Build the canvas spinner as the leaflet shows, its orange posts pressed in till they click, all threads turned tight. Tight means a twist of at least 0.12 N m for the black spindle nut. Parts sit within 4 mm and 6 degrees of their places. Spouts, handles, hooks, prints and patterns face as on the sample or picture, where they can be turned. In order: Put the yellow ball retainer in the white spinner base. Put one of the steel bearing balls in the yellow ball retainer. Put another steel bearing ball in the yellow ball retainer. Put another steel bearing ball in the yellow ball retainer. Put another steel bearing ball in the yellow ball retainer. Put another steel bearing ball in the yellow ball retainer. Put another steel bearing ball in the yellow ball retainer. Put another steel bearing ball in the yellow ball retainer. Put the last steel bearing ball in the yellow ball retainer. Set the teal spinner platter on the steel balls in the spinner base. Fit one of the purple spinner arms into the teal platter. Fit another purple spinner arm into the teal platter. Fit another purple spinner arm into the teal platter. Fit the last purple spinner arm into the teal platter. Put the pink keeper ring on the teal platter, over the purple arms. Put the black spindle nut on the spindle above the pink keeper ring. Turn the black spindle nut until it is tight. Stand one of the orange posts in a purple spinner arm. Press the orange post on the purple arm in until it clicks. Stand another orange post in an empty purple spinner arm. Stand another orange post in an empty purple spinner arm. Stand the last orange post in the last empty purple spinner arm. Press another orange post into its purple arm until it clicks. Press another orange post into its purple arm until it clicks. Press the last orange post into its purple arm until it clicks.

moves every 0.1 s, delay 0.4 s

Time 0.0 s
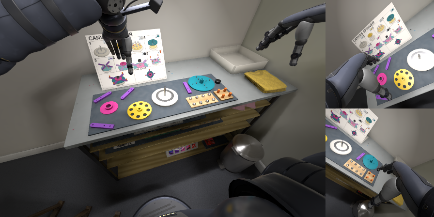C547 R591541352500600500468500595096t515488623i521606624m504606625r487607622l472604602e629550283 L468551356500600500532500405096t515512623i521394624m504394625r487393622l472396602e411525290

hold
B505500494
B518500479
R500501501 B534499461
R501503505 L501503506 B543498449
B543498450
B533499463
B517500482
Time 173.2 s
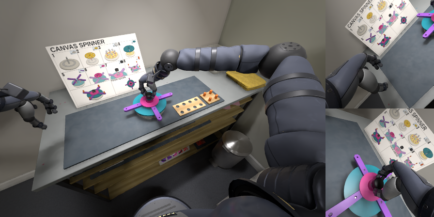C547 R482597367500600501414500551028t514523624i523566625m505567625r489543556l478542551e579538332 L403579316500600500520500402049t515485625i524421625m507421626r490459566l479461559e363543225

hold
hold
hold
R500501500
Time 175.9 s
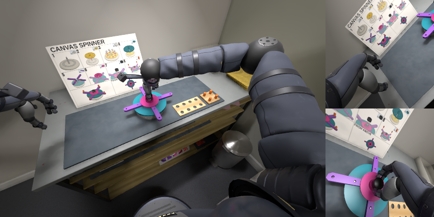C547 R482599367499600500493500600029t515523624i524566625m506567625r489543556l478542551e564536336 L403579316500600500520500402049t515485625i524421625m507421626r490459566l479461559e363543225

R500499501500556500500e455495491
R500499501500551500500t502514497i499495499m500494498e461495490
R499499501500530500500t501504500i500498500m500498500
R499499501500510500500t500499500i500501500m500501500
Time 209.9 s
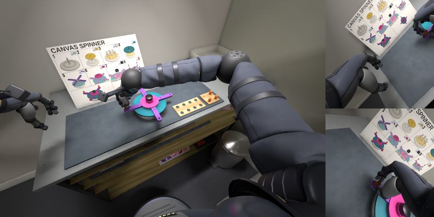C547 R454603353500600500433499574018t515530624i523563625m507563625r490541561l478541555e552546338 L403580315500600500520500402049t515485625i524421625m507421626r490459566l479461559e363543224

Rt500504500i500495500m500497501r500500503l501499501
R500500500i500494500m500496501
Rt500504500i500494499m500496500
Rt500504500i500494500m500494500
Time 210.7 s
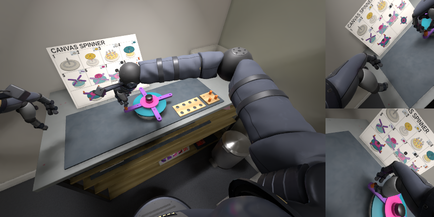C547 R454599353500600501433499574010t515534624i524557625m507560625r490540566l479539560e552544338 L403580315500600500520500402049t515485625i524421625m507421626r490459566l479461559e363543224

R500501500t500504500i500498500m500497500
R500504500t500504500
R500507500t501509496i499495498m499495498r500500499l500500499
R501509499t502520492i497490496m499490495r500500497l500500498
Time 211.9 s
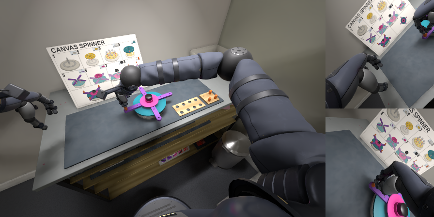C546 R454601353499600502433498574000t515542624i524550625m506548624r490540562l478539556e552544339 L403579316500600500520500402049t515485625i524421625m507421626r490459566l479461559e362543225

Rt500509497i497491497r500501499l501500499
Rt500510496m499494497
Rt500511495i497490496m499493496l500500499
R503517502
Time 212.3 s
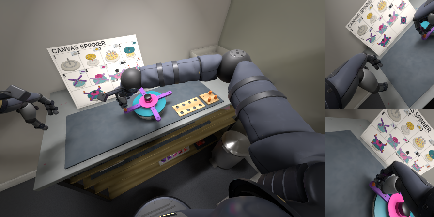C546 R454603353498600502433498574000t516544623i524552626m506550625r490540562l478540556e552545339 L403580316500600501520500402049t515485625i524421625m507421626r490459566l479461559e362544226

R503513503t501513495i497489496
R502508503t501514494i497489495m500493496r500500499
R501504502t501516493i496488495l500500499
R500501501
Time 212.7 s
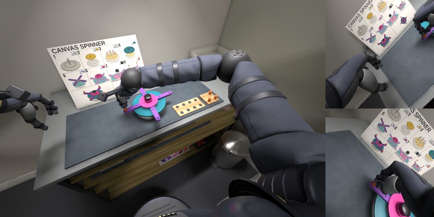C546 R454603353498600502433498574000t516544623i524552626m506549624r490541561l479540556e552545339 L403580316500600501520500402049t515485625i524421625m507421626r490459566l479461559e362544226

R498497500t502519492i496488495m498493496
R498492500
R500487500t501511495i498494497m499498498r500500501l500500501
R502483501t500495500i500505500m501509501r500500502l501499502
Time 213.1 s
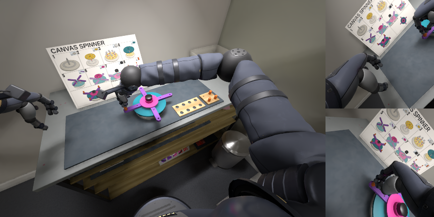C547 R454601353499600501433499574000t516543623i524551626m507547623r490541561l479540555e552544338 L403580316500600500520500402049t515485625i524421625m507421626r490459566l479461559e362543225

R506478502500502500500t499485502i501511500m501516502r499500504l501498503
R513477503500505500500t499492502i500505500m501508502l501499503
R529485506500506500500t499487502i500511500m500511501r500500502l500500502e525489497
R544495510500507500500r500500502e539493495
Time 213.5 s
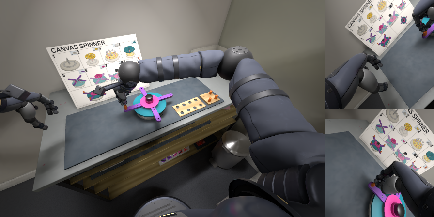C547 R454597353500600500433500574000t516545623i524551626m505548623r490541561l478540555e552543338 L403580316500600500520500402049t515485625i524421625m507421626r490459566l479461559e363543225

R552500512500508500500m500506500l500500501
R553500512500508500500l500500501
R551500512500508500500r500499501
R550500512499508499500
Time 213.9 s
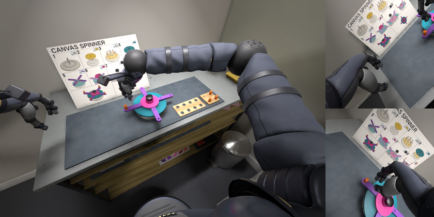C547 R463590355500600501438499579014t515532625i524561625m506562625r490541564l479539558e558538337 L403580316501600500520500402049t515485625i524421625m507421626r490459566l479461559e363544225

R551500512499508499500e541501483
R552500512500507500500e541502480
R552500512500507500500e540504478
R551500512500508500500e537506477
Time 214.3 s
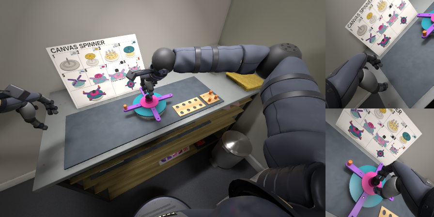C547 R488590361500600500450499586023t515528625i524566625m506566625r490540566l478539559e582540331 L403580316500600500520500402049t515485625i524421625m507421626r490459566l479461559e363543225

R551500511500508499500e533504476
R551500511500508499500
R551500512500508500500
R551500512500508500500
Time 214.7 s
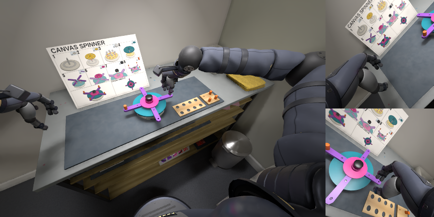C547 R508590366499600500458499591023t515528625i524566625m506566625r490540566l479539559e596541324 L403580316500600500520500402049t515485625i524421625m507421626r490459566l479461559e362543224

R552500512500508500500
R551500512500508499500
R551501512500508499500
R550502512500508500500
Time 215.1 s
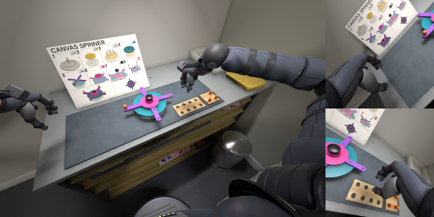C547 R531590371500600501470499595023t515528625i524566625m506566625r490540566l479539559e610543313 L403580315500600500520500402049t515485625i524421625m507421626r490459566l479461559e363543225

R544511510500507500500
R536521508500505500500
R523530506500503500500
R510533503
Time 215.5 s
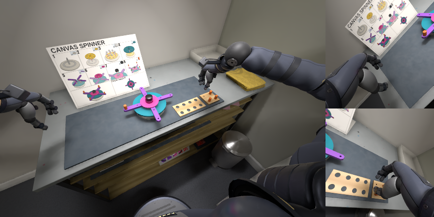C547 R553590377500600501481499598023t515528625i524566625m506566625r490540566l479539559e619547302 L403580316500600500520500402049t515485625i524421625m507421626r490459566l479461559e363543225

R502529501500501499500
R500521500
R499511500
R500503499
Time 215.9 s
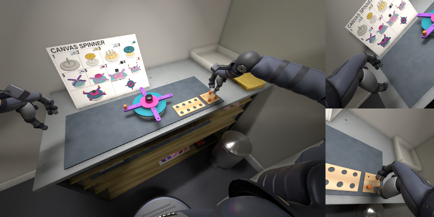C547 R566602380500600500488500599023t515528625i524566625m506566625r490540566l479539559e624550295 L403580315500600500520500402049t515485625i524421625m507421626r490459566l479461559e362543225

hold
hold
R500505500
R500511500
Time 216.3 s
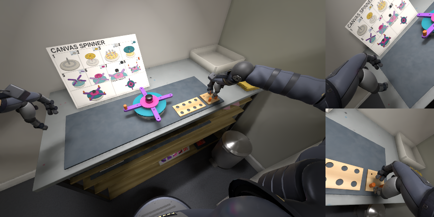C547 R566607380500600500489500599023t515528625i524566625m506566625r490540566l479539559e623551296 L403580315500600500520500402049t515485625i524421625m507421626r490459566l479461559e363543225

R499516500
R499517500e500499502
R500514499e500499502
R500509499e500500501
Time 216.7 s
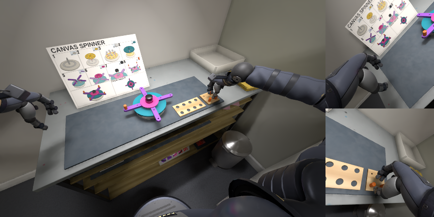C547 R567609380500600500489500599023t515528625i524566625m506566625r490540566l479539559e623551296 L403580316500600500520500402049t515485625i524421625m507421626r490459566l479461559e363543225

R500505500e501501501
Re501500500
hold
Rt500506500i500496500m500496500
